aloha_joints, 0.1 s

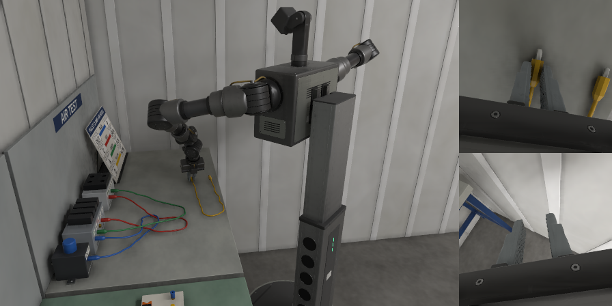R joints 36 110 -76 135 0 -28 97, 392 -531 1167, 76 -5 -64, -7 -100 0, 28. L joints 78 27 -123 100 -32 -29 119, 522 155 921, 33 -21 -92, -54 -84 0, 13. Torso joints 927. Base. Camera -650 1263 1710, 59 -71 -38, -77 -64 0
[1.365, 0.474, -2.153, 1.737, -0.557, -0.512, 2.075, 0.12, 0.637, 1.921, -1.329, 2.357, 0.002, -0.496, 1.697, 0.26, 0.927, 0.000, 0.000, 0.000]

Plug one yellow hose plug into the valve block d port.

[1.416, 0.526, -2.136, 1.839, -0.644, -0.566, 2.233, 0.00, 0.637, 1.921, -1.331, 2.359, 0.004, -0.499, 1.694, 0.26, 0.927, 0.000, 0.000, 0.000]
